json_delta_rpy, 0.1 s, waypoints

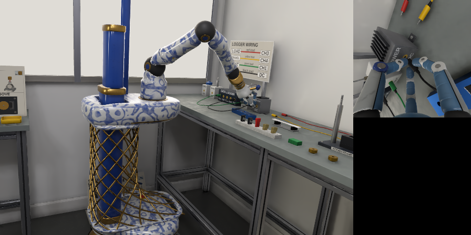R 615 -155 899, 68 1 -73, -73 0 -68, 13, tips 0 -19 146, 12 2 144, -12 1 144. Base. Camera -533 -1438 1190, 45 86 -23, 89 -44 7

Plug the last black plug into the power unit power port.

{"arm": {"position": {"x": 5.4, "y": 1.8, "z": -2.0}, "rotation": {"roll": -0.1, "pitch": 0.0, "yaw": 0.0}, "grip": 0.00, "thumb": {"thumb_x": 0.0, "thumb_y": 0.1, "thumb_z": 0.0}, "index": {"index_x": -13.9, "index_y": -1.2, "index_z": -6.8}, "middle": {"middle_x": 14.0, "middle_y": -1.1, "middle_z": -6.7}}, "base": {"forward": -0.4, "left": -0.5, "turn_left": 0.0}}
